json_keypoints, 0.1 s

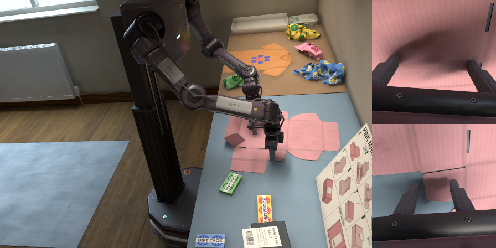R 531 -146 33, 0 10 -99, -5 99 10, 50. L 430 68 17, 14 -2 -99, 13 99 0, 110. Base. Camera 724 -1305 1022, -37 74 -56, 93 34 -16
{"right": {"points": [530.8, -158.6, 152.8, 532.1, -181.1, 29.9, 528.9, -111.8, 37.0]}, "left": {"points": [413.5, 70.5, 135.5, 438.6, 132.8, 16.7, 421.9, 3.9, 16.8]}, "base": [0.0, 0.0, 0.000]}

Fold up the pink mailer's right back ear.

{"right": {"points": [536.4, -156.5, 146.3, 537.7, -177.8, 23.2, 533.4, -108.6, 30.9]}, "left": {"points": [413.3, 72.7, 138.0, 453.0, 134.9, 23.2, 438.6, 5.7, 21.9]}}
